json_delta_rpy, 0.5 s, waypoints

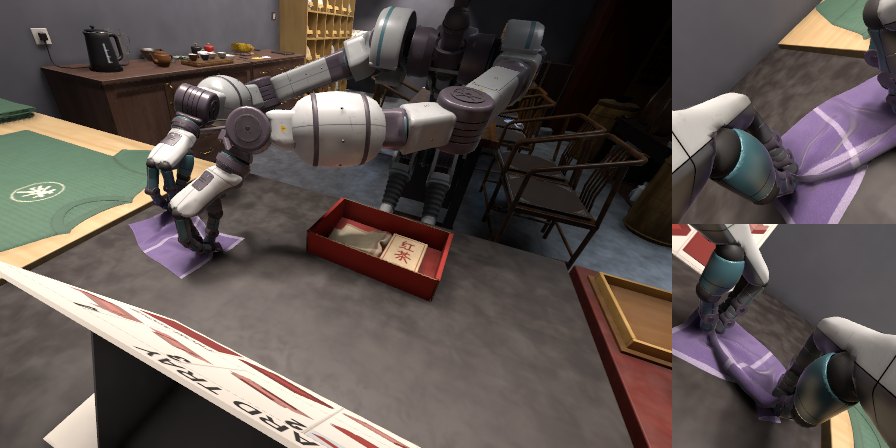R 825 -482 868, 24 2 -97, 97 10 24, 0, tips 17 47 154, 28 61 154, 6 66 155. L 893 -332 851, 0 0 -100, -94 35 0, 0, tips 22 -45 154, 32 -62 155, 6 -60 154. Base. Camera 1273 85 1271, -78 -27 -56, -38 92 10

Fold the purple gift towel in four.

{"right": {"position": {"x": 23.7, "y": 0.5, "z": 34.4}, "rotation": {"roll": -0.6, "pitch": 5.3, "yaw": 0.5}, "thumb": {"thumb_x": 7.4, "thumb_y": 27.6, "thumb_z": -10.2}, "index": {"index_x": 0.6, "index_y": -16.6, "index_z": -7.0}, "middle": {"middle_x": 0.1, "middle_y": -9.4, "middle_z": -5.0}}, "left": {"position": {"x": 1.8, "y": 6.3, "z": 41.6}, "rotation": {"roll": 0.0, "pitch": -0.1, "yaw": 0.9}, "thumb": {"thumb_x": 2.2, "thumb_y": -25.8, "thumb_z": -9.5}, "index": {"index_x": -3.2, "index_y": 16.1, "index_z": -6.8}, "middle": {"middle_x": 0.5, "middle_y": 6.2, "middle_z": -3.3}}, "base": {"forward": -0.1, "left": 0.0, "turn_left": 0.0}}
